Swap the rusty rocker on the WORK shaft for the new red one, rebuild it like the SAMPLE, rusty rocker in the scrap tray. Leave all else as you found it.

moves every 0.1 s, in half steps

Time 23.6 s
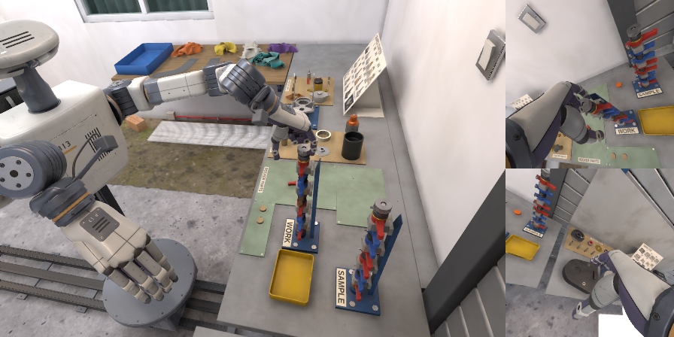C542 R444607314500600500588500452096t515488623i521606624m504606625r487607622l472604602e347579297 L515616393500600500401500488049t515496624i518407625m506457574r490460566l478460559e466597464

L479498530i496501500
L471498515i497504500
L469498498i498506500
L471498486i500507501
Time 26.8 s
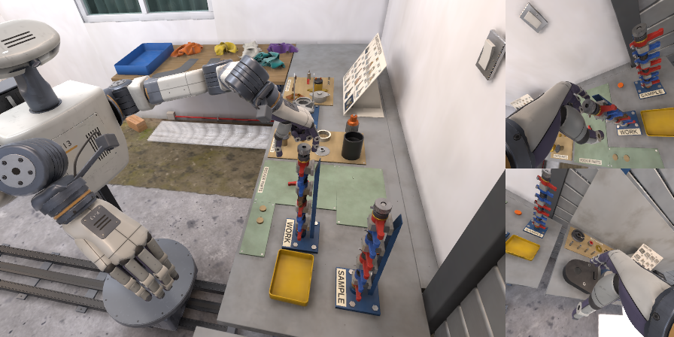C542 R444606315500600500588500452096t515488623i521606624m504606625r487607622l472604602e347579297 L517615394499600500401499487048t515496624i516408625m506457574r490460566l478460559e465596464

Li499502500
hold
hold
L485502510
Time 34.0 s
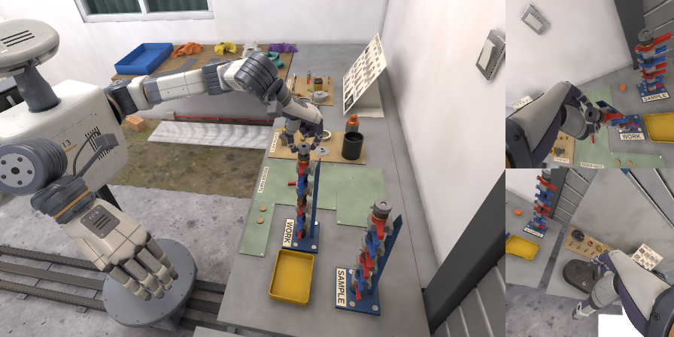C542 R444606315500600500588500452096t515488623i521606624m504606625r487607622l472604602e347579297 L521614394500600500401500487018t515478624i515432626m507457574r490460566l478460559e465595462

Lt500495500i500499500
Lt500499500i500502500
Lt500496499i501508498m500500499r500500499
Lt500494498i501512497m500500497r500500497l501500497
Lt500495499i501509498m500500497
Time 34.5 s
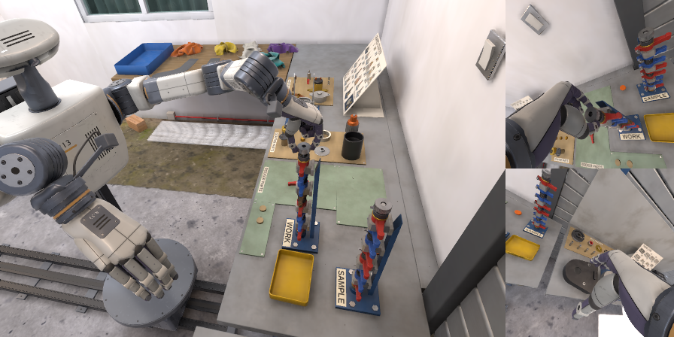C542 R444606315500600500588500452096t515488623i521606624m504606625r487607622l472604602e347579297 L521614394500600500401500487016t515476624i515434625m507457573r490460565l478460559e465595462

L498500499500496500500t501494499m500500497r500500497
L498498499500470500500t501493499m500500497r500500497l500500498
L498498499500444500500i501508498m500500497l500500498e488480447
L499496498500440500500t500491499i501510498m500500497r500500497l500499498
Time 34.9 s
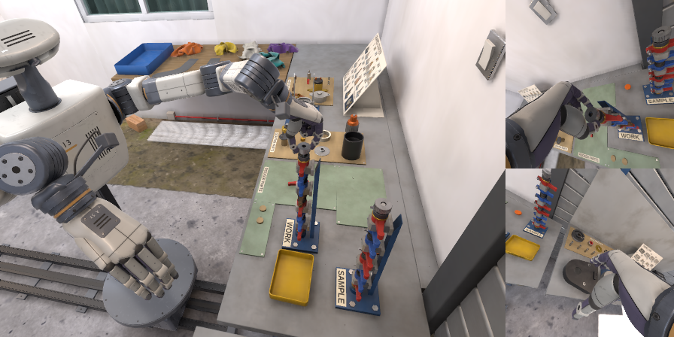C542 R444606315500600500588500452096t515488623i521606624m504606625r487607622l472604602e347579297 L521614394499600499405499467016t516476624i515434625m507457569r490460561l479460555e464594457

L499492498501454498500t500490498i501511497m500500497r500500497l501499498
L498480499500474500500t500489498i502513497m500500497l500499498
L497466503500490500500t501488497i502515496m500500497r500499498l500499498
L494458515t501487496i502516495l500499498
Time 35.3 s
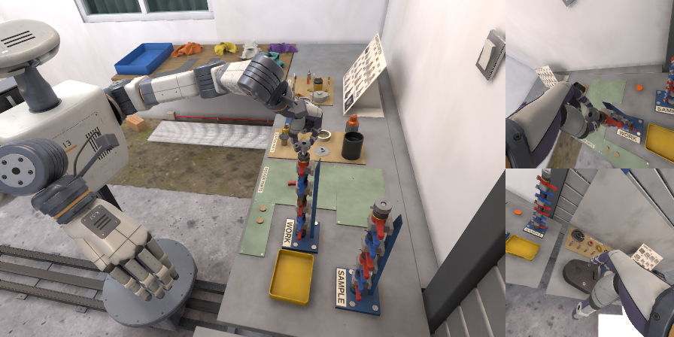C542 R444606315500600500588500452096t515488623i521606624m504606625r487607622l472604602e347579297 L521610394500600499415499448015t515475624i515434626m507457565r490459558l479459553e462590450

L487462532m500499498r499499498
L478478562t501486497r499499499e511480578
L469500589e513478618
L466530600e506484635
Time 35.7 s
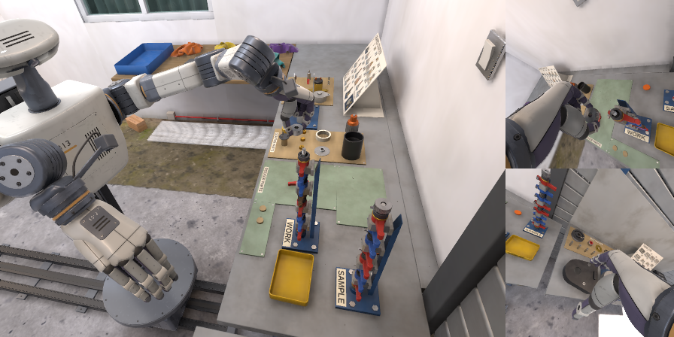C542 R444606314500600500588500452096t515488623i521606624m504606625r487607622l472604602e346579297 L517605405501600500415500448016t515476624i515435625m507456563r490458557l478458551e463586464

L465554594499502502500i502513496m500499499r500498499e498492626
L471578573e493500606
L478594556501504502500e490504587
L482606549e493518571
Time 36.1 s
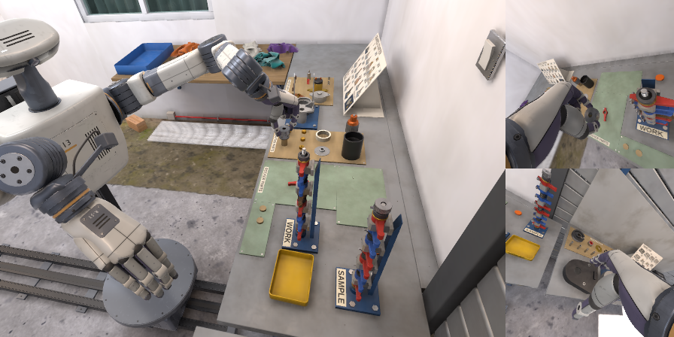C542 R444606315500600500588500452096t515488623i521606624m504606625r487607622l472604602e346579297 L511620422500600500414500449016t515476624i515435625m507455562r490457556l478458551e462586487

L483604547e495534561
L483604547500502500500e496546557
L483604545500504500500e493544554
L483604545500504500500e492544552
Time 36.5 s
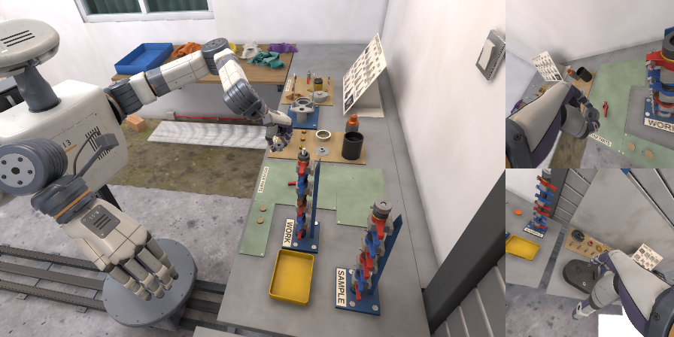C542 R444606315500600500588500452096t515488623i521606624m504606625r487607622l472604602e347579297 L508642431500600500413500451016t515476624i515435625m507455562r490457556l478458551e461594499

L483604545499504502500e488540549
L483602545499504502500
L483602545500504500500
L483602545
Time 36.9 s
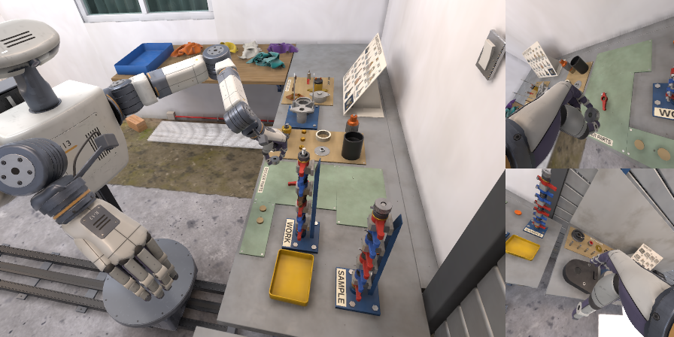C542 R444606315500600500588500452096t515488623i521606624m504606625r487607622l472604602e347579297 L504663441500600500412500453016t515476624i515435625m507455562r490457556l478458551e459603508

L484602543500502500500
L485602539500502500500
L487596532500502500500
L492588521500502500500
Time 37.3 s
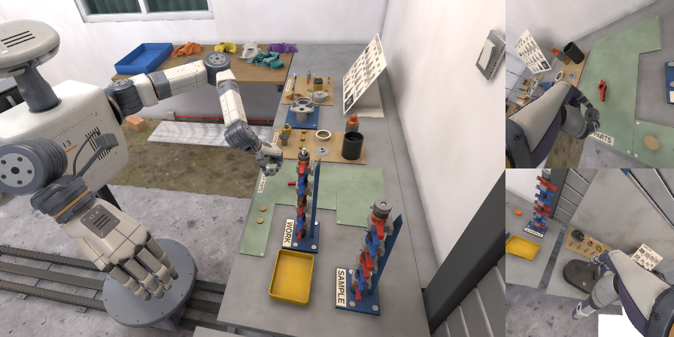C542 R444606315500600500588500452096t515488623i521606624m504606625r487607622l472604602e347579297 L501685449500600500411500455016t515476624i515435625m507455562r490457556l478458551e456611514

L497580512
L499570504
L500558500
L498540499
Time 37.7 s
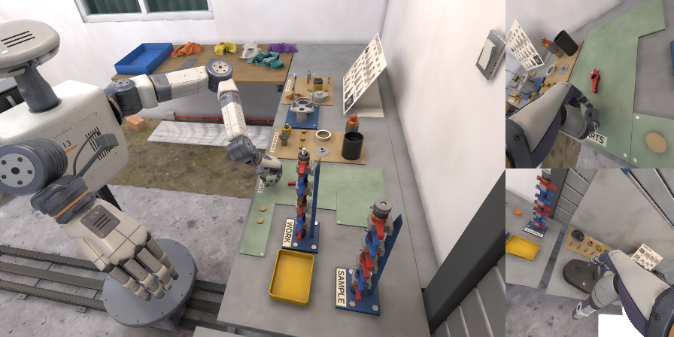C542 R444606315500600500588500452096t515488623i521606624m504606625r487607622l472604602e347579297 L501700450500600500411500455016t515476624i515435625m507455562r490457556l478458551e457618512

L500524500e505502489
L500510500e504496493
Le500500500
hold
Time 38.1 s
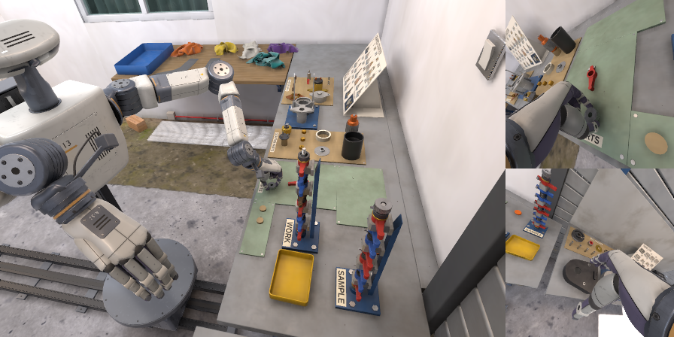C542 R444606315500600500588500452096t515488623i521606624m504606625r487607622l472604602e347579297 L500703450500600500411500455016t515476624i515435625m507455562r490457556l478458551e458618511

hold
Lt501489497i501510497
Lt500496499i500503499
Lt500501500i500499500
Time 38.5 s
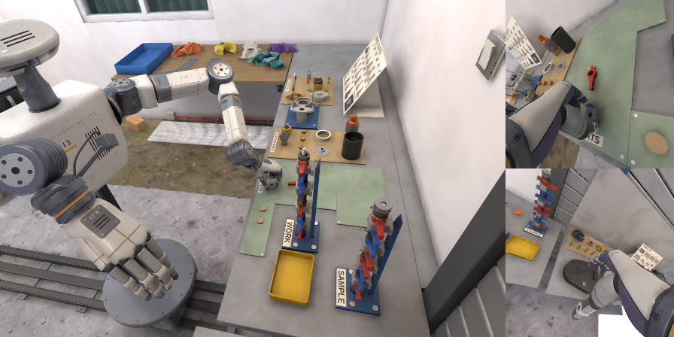C542 R444606315500600500588500452096t515488623i521606624m504606625r487607622l472604602e347579297 L500703450500600500411500455017t515476624i515434625m507455562r490457556l478458551e457618511

Lt500503500i500497500
Lt500505500i500496500
Lt500512500i500486500m500501505r500502503l500501502
Lt500507500i500489500m500502507r500501503l501502505
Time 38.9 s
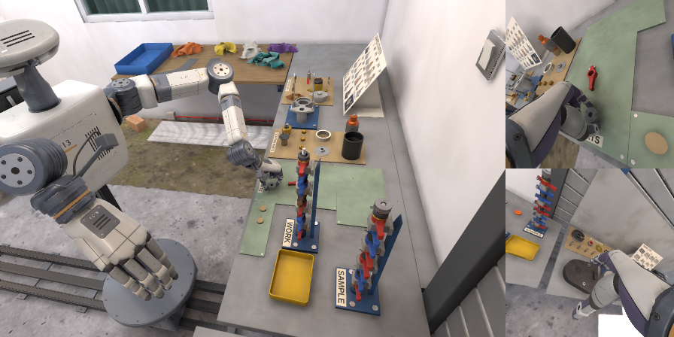C542 R444606315500600500588500452096t515488623i521606624m504606625r487607622l472604602e347579297 L500703450500600500411500455026t515483624i515428625m507455564r490457557l478459552e457618511

Lm500501508r500502506l500501504
Lm499500506r500501504
Lt500499500m499500504r500500502l500500502
Lm500500503r500500502
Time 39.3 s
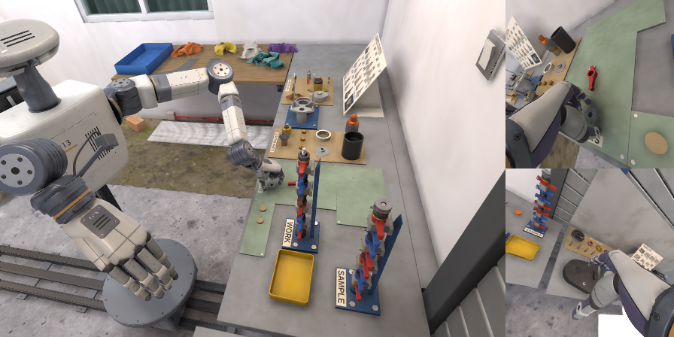C542 R444606315500600500588500452096t515488623i521606624m504606625r487607622l472604602e347579297 L500703450500600500411500455033t515486624i515421625m506456572r490459562l478460556e457618511

Lr500500502l500500502
L500496500m500500501r500500502l500500502
L500478500r500500502
L502456501500502500500
